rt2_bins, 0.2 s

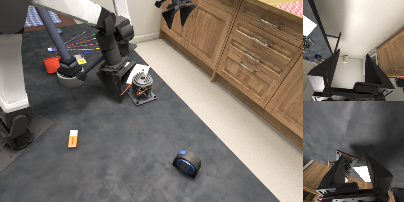R 211 -14 51, 29 5 -96, -95 11 -28, 59. L 278 426 146, 44 -27 -86, 54 84 1, 75. Camera 518 -475 533, -24 68 -69, 91 41 8

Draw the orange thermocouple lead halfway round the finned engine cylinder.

0 129 115 158 149 147 116 20 128 128 128 128 128 128 0
